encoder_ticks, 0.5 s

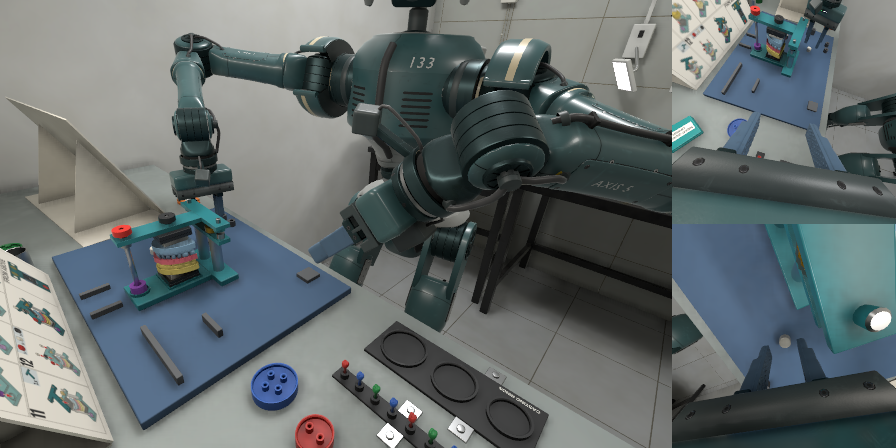R joints 106 59 -123 118 -92 69 164, 391 -261 905, 0 0 -100, 95 -30 0, 36. L joints 73 55 -66 102 116 -69 130, 462 134 1041, 0 -72 -69, -100 0 0, 64. Torso joints 407. Base. Camera 759 342 1249, -72 -52 -46, -60 80 3
3253,2715,649,3387,1006,2836,3919,36,2873,2678,1291,3207,3367,1264,3531,64,407,0,0,2048

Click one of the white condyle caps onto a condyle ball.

3240,2711,646,3382,996,2826,3921,36,2879,2680,1290,3210,3361,1256,3537,64,407,0,0,2048
